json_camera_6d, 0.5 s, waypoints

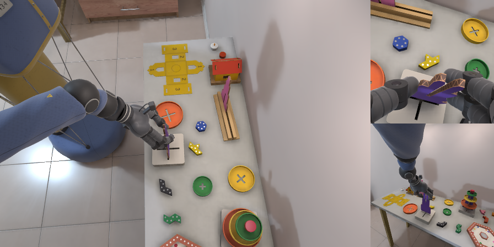R -70 33 920, 60 33 73, 22 80 -55, 32, tips 0 -28 176, 15 23 177, -15 30 179. Base. Camera 1038, -2 -42 -91
{"arm": {"position": [-0.070, 0.033, 0.920], "rotation": [0.766, -0.493, -0.412, 0.222, 0.805, -0.550], "gripper": 0.032, "thumb": [0.000, -0.028, 0.176], "index": [0.015, 0.023, 0.177], "middle": [-0.015, 0.030, 0.179]}, "base": [0.000, 0.000, 0.000]}

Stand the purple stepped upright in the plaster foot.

{"arm": {"position": [-0.072, 0.036, 0.925], "rotation": [0.767, -0.493, -0.411, 0.222, 0.805, -0.550], "gripper": 0.018, "thumb": [0.000, -0.024, 0.175], "index": [0.015, 0.023, 0.177], "middle": [-0.015, 0.023, 0.177]}, "base": [0.000, 0.000, 0.000]}
